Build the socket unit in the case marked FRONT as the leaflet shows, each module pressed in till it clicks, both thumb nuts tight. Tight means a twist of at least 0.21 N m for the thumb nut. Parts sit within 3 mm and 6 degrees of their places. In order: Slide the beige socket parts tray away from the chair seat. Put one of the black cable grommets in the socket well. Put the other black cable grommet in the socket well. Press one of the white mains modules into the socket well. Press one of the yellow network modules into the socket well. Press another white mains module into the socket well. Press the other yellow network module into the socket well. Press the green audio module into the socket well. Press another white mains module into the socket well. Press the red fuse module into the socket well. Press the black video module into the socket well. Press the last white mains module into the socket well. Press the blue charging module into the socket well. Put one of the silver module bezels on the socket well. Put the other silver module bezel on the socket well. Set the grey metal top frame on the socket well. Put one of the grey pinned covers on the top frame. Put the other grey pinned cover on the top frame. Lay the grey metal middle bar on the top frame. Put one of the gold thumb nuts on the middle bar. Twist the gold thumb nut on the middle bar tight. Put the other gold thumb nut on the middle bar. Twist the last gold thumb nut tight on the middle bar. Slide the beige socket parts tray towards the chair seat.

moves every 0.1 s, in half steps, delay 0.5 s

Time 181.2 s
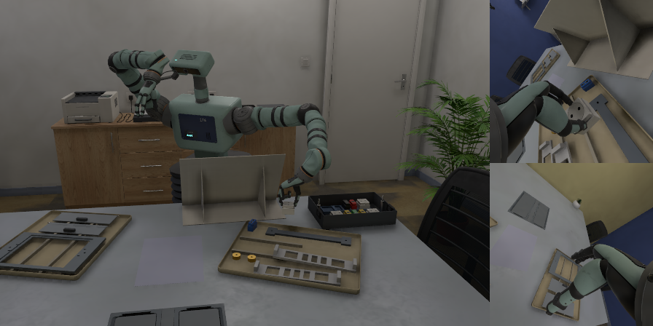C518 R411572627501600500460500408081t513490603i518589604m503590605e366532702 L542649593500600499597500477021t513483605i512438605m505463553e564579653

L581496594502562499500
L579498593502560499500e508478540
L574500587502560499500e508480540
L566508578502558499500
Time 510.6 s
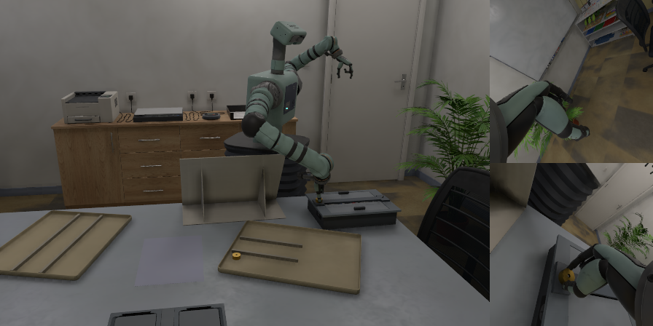C518 R574661629500600500533500594009t506526603i514556605m506537553e508581613 L641562826500600500408500539034t512493605i512428605m505463562e569555873

Rt516541475i507460475
hold
hold
hold
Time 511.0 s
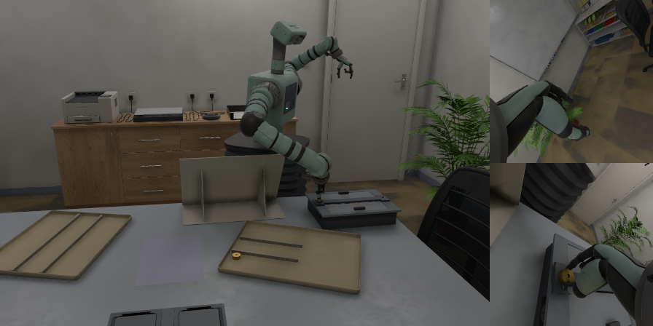C518 R574661629500600500538500592010t506525603i515555605m506538552e507581613 L641562826500600500408500539034t512493605i512428605m505463562e569555873

hold
Rt517541474i508460475
hold
hold
hold
hold
Rt518541473
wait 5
R498496501t510524491i503477491
Rt499500500i500499500
Rt500499500i499501500
R494496502500502500500t499499500i495502500
Rt500499500i498502500
Rt501498500i499502500
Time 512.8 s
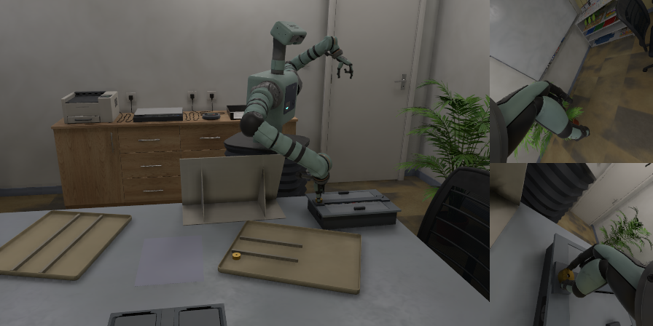C518 R574661629500600500538500593010t509525604i514556605m506538553e507581613 L641562826500600500408500539034t512493605i512428605m505463562e569555873

Rt502490500i498509500m500499503
Rt503490500m500500505
Rt503494500i499505500m500500505
Ri499500499m500500505
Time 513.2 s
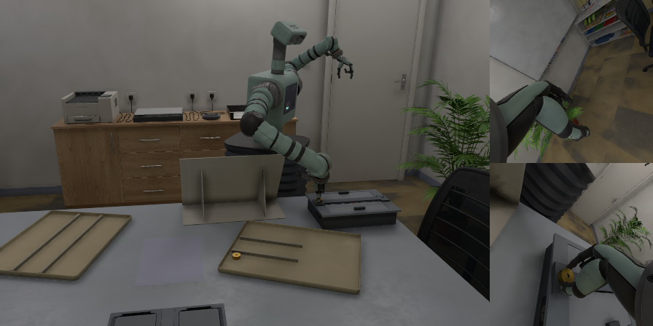C518 R574661629500600500539500592014t509522604i515558606m506538553e506580613 L641562826500600500408500539034t512493605i512428605m505463562e569555873

R500498500500496500500t501502501i499497500m500499506
R500498500500468500500t501509499i500493499m500499504
R502498499500438500500t501502500i500499500
R503498500500426500500
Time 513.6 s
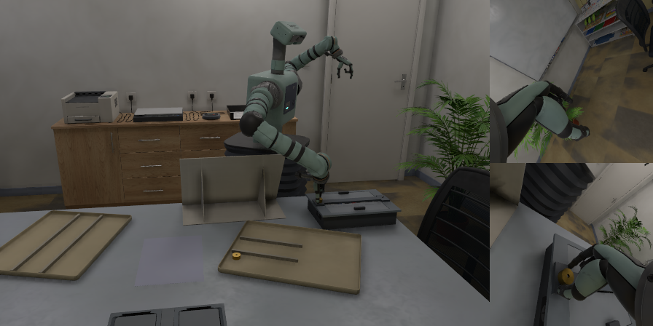C518 R574661629500600500539500592025t511514604i514566606m506538556e506580613 L641562826500600500408500539034t512493605i512428605m505463562e569555873

R503496500500430500500
R500496500500456500500i500501500
hold
hold
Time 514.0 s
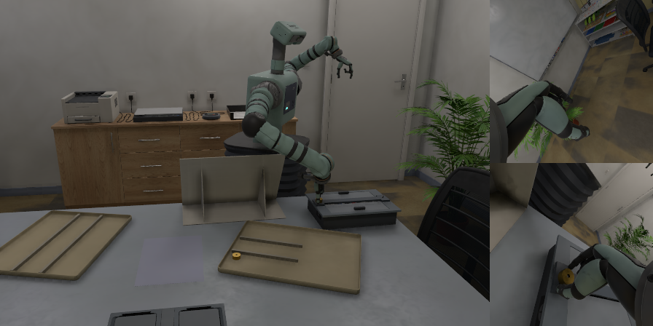C518 R574661629500600500523500597019t512518604i513562605m506537562e508581613 L641562826500600500408500539034t512493605i512428605m505463562e569555873

hold
hold
hold
Rt500504500i500496500
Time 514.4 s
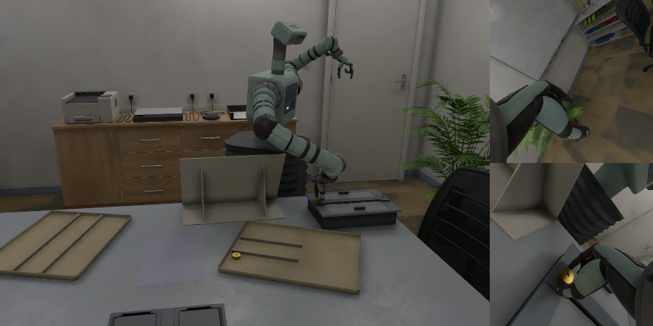C518 R575661629500600501483499599021t513516604i513563605m506537562e518583612 L642562826500600500408500539034t512493605i512428605m505463562e569555873

hold
Rt500504500i500496500
Rt500504500i500496500
Ri500496500
Rt500503500i500501500
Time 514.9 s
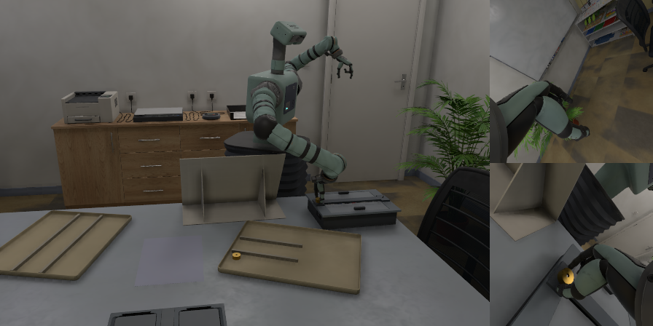C518 R575661629500600501483499599022t513516604i513563605m506537562e519583612 L641562826500600500408500539034t512493605i512428605m505463562e569555873

Rt500505499i501495499
Rt501517495i502482495m500500498
Rt502528489i504470488m500500497
R498496501t503531486i505468485
